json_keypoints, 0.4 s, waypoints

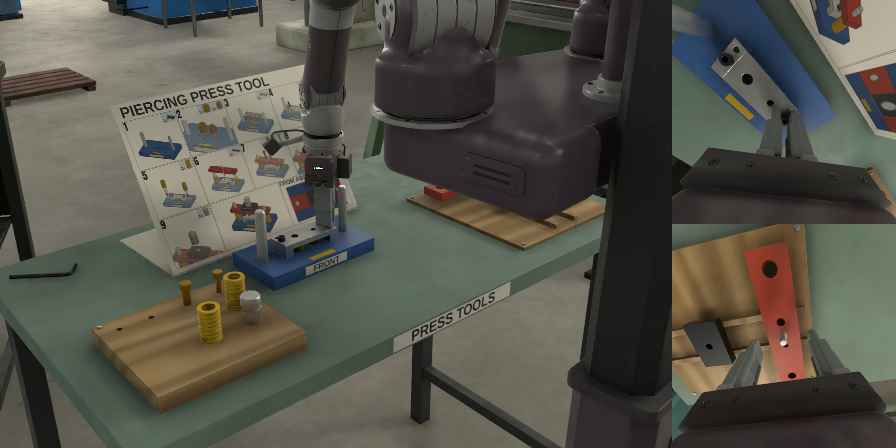R 451 -406 43, 0 0 -100, 100 -7 0, 64. L 464 -11 39, 0 1 -100, 60 -80 -1, 12. Base. Camera -466 813 594, 67 -61 -42, -68 -73 -2
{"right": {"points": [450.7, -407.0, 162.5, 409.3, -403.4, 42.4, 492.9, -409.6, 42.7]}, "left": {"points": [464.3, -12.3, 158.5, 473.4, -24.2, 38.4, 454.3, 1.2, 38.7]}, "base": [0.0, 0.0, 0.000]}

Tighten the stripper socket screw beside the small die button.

{"right": {"points": [450.9, -407.0, 162.4, 409.4, -403.5, 42.3, 493.1, -409.6, 42.5]}, "left": {"points": [464.9, -12.1, 157.6, 461.0, -34.5, 37.4, 467.2, 12.0, 37.7]}, "base": [0.1, 0.0, 0.000]}
